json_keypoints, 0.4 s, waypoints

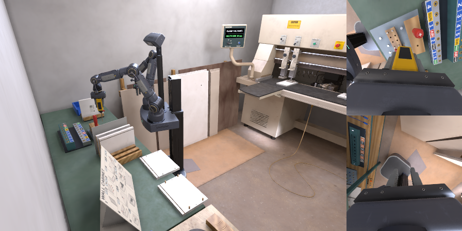R 152 -416 157, 0 0 -100, -71 -71 0, 34. L 533 94 267, 1 0 -100, 99 -13 1, 42. Base. Camera 386 1820 946, -25 -87 -43, -96 28 -1
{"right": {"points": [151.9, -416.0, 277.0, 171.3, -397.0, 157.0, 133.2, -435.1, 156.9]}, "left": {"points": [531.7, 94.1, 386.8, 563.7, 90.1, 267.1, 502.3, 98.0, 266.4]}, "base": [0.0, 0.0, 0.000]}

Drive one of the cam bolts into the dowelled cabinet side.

{"right": {"points": [151.7, -416.0, 276.9, 171.2, -397.1, 157.0, 133.1, -435.2, 156.9]}, "left": {"points": [482.9, 132.4, 365.5, 507.6, 122.3, 245.7, 459.7, 142.3, 245.4]}, "base": [0.1, 0.0, 0.000]}
